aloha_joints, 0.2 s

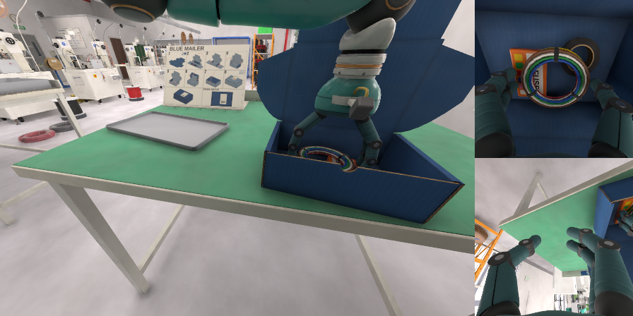R joints 78 82 -55 136 71 -89 -8, 431 -260 163, 41 -11 -91, 16 99 -5, 40, tips 0 -29 145, 12 28 146, -12 28 146. L joints 92 26 -72 74 81 -86 -18, 515 -10 38, 1 -1 -100, -9 100 -1, 115, tips 0 67 145, 12 -65 147, -12 -65 147. Torso joints 460. Base. Head 25 32. Camera 188 38 208, 77 36 -53, 42 -91 0
[1.598, 0.452, -1.257, 1.290, 1.406, -1.504, -0.322, 0.91, 0.000, 0.067, 0.145, 0.012, -0.065, 0.147, -0.012, -0.065, 0.147, 1.366, 1.424, -0.960, 2.369, 1.243, -1.556, -0.142, 0.31, 0.000, -0.029, 0.145, 0.012, 0.028, 0.146, -0.012, 0.028, 0.146, 0.460, 0.000, 0.000, 0.000, 0.435, 0.557]

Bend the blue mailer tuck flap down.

[1.608, 0.457, -1.249, 1.297, 1.414, -1.516, -0.319, 0.91, 0.000, 0.067, 0.145, 0.012, -0.066, 0.146, -0.012, -0.066, 0.147, 1.366, 1.424, -0.959, 2.370, 1.243, -1.556, -0.142, 0.31, 0.000, -0.029, 0.145, 0.012, 0.027, 0.146, -0.012, 0.027, 0.146, 0.460, 0.000, 0.000, 0.000, 0.433, 0.559]
